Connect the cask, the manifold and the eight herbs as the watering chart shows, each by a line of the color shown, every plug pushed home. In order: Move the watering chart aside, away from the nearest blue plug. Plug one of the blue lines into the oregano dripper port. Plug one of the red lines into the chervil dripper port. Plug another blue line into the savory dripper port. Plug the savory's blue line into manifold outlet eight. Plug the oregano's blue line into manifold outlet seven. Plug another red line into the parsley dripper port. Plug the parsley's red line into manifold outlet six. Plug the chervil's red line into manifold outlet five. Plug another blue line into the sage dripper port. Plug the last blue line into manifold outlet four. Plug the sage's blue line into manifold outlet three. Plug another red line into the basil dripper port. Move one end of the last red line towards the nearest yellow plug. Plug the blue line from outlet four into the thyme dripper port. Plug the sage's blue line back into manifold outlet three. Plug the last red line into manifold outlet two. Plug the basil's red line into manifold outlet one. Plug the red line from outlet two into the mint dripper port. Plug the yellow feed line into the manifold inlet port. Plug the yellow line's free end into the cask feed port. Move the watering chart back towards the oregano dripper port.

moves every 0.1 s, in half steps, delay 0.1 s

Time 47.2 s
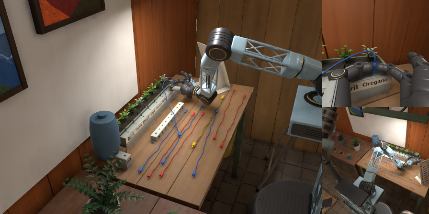C531 R511718681429500570570499571004t500484657i530595676m500511660r470595676e560620572

Rt500513492m500479486
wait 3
R501508498t500507497m500489494
R501502498t500500501m500499500
R501500498t500499500m500501500
R503498497e498500491
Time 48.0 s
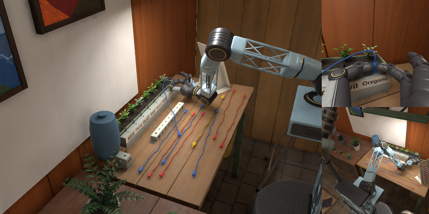C531 R511718681429500570570499571004t500484658i530595676m500512660r470595676e560619572

R515486486496502499500t500499499m500501499e503478482
R530472469493504496500t500498499
R543460454486508490500t500495500i500510495m500506500r500510495
R548460443480510484500t500494500i500517491m500507500r500519489
R546466428472512481500t500496501i500517490r500520488e551376446
